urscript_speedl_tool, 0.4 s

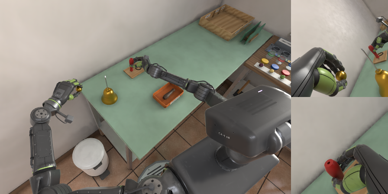R -39 763 809, -86 47 21, 24 0 97, 21, tips 14 28 124, 24 65 126, 6 63 125, -10 40 61, -21 39 55. L -285 643 480, 21 74 64, -21 68 -70, 18, tips 14 -30 124, 22 -63 125, 4 -63 126, -13 -57 122, -28 -59 109. Base. Camera 855, 6 82 57, 100 -7 0

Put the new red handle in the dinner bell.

speedl(in_tool([0.059, 0.000, -0.031, 0.00, 0.00, 0.00]), a=5) # right
rq_move(239) # right
set_thumb([0.000, 0.000, 0.000]) # right
set_index([0.000, 0.000, 0.000]) # right
set_middle([0.000, 0.000, 0.000]) # right
set_ring([0.001, 0.002, -0.009]) # right
set_little([-0.002, 0.002, -0.006]) # right
speedl(in_tool([0.000, 0.000, 0.000, 0.00, 0.00, 0.00]), a=5) # left
rq_move(249) # left
set_thumb([0.000, 0.000, 0.000]) # left
set_index([0.000, 0.000, 0.000]) # left
set_middle([0.000, 0.000, 0.000]) # left
set_ring([0.000, 0.000, 0.000]) # left
set_little([0.000, 0.000, 0.000]) # left
set_base([0.000, 0.000, 0.000])
